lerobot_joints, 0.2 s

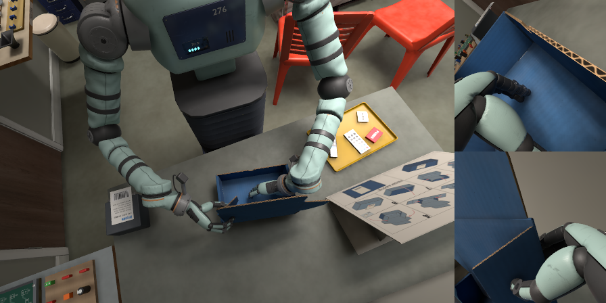R joints 20 35 -27 102 78 -40 49, 473 -80 168, -4 87 -49, 100 7 5, 23, tips 13 23 104, 18 58 104, 3 60 104. L joints 35 24 -42 77 95 -79 -42, 419 50 13, 1 -3 -100, 11 99 -3, 81, tips 13 9 103, 18 -88 105, 3 -90 106. Torso joints 328. Base. Camera 555 -33 803, -38 -1 -93, 25 96 -11
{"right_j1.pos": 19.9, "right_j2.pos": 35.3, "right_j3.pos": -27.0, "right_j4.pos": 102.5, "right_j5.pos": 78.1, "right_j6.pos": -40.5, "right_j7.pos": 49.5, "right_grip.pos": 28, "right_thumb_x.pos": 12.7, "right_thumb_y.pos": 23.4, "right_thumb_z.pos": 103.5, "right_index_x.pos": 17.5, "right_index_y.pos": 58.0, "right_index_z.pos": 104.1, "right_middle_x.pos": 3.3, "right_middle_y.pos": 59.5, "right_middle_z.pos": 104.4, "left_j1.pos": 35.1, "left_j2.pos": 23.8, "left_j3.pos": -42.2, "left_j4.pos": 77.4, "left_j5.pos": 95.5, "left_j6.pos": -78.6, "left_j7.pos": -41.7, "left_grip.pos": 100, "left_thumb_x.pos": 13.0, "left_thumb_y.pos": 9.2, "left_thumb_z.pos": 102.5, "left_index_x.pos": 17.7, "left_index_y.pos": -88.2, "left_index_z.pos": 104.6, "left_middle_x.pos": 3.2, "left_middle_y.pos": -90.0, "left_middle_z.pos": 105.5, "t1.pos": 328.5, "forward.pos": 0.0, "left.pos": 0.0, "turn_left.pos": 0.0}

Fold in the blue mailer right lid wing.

{"right_j1.pos": 18.6, "right_j2.pos": 32.2, "right_j3.pos": -25.8, "right_j4.pos": 102.6, "right_j5.pos": 71.5, "right_j6.pos": -39.7, "right_j7.pos": 55.4, "right_grip.pos": 11, "right_thumb_x.pos": 13.7, "right_thumb_y.pos": 34.4, "right_thumb_z.pos": 100.5, "right_index_x.pos": 17.5, "right_index_y.pos": 51.0, "right_index_z.pos": 103.1, "right_middle_x.pos": 3.3, "right_middle_y.pos": 55.5, "right_middle_z.pos": 103.4, "left_j1.pos": 35.2, "left_j2.pos": 22.8, "left_j3.pos": -42.7, "left_j4.pos": 74.4, "left_j5.pos": 94.3, "left_j6.pos": -78.0, "left_j7.pos": -42.9, "left_grip.pos": 88, "left_thumb_x.pos": 11.3, "left_thumb_y.pos": 5.0, "left_thumb_z.pos": 102.5, "left_index_x.pos": 17.7, "left_index_y.pos": -89.5, "left_index_z.pos": 104.5, "left_middle_x.pos": 1.0, "left_middle_y.pos": -78.9, "left_middle_z.pos": 108.6, "t1.pos": 327.6, "forward.pos": 0.1, "left.pos": 0.0, "turn_left.pos": 0.0}
